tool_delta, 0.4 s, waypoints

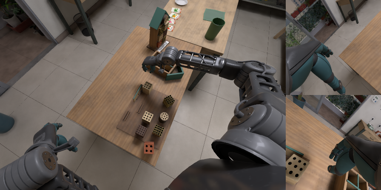R 37 662 486, -2 100 5, -86 -4 51, 20, tips 15 30 124, 24 65 125, 7 65 125, -10 40 66. L -290 476 43, 0 100 0, 71 0 -70, 96, tips 15 12 123, 21 -106 124, 4 -106 125, -13 -107 122. Base. Camera 794, 0 91 42, 100 0 0

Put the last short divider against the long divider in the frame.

R665498510503505489501t500500500i500500500m500501500r500500500 L500500500 B500500500
